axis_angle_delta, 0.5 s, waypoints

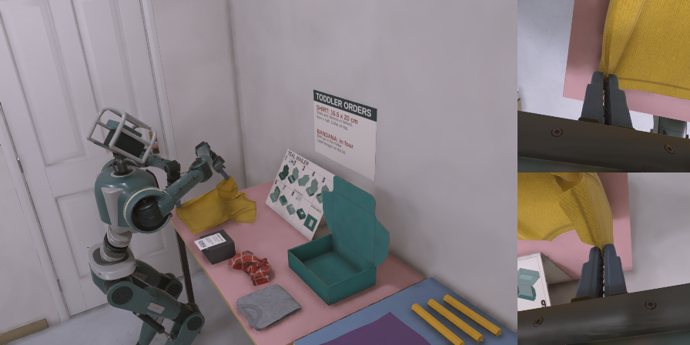R 563 159 126, 50 -4 -87, 7 100 -1, 4. L 291 177 44, 0 0 -100, -4 -100 0, 4. Base. Camera -291 -1728 1055, 44 80 -41, 85 -51 -8

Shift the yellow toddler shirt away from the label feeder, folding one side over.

right position: 0.2 -1.8 -0.4; rotation: -0.08 0.98 0.20 4.7; gripper: 0.3
left position: -0.1 -0.3 0.0; rotation: 0.35 0.30 0.89 1.0; gripper: 0.5
base: 0.0 0.0 0.0
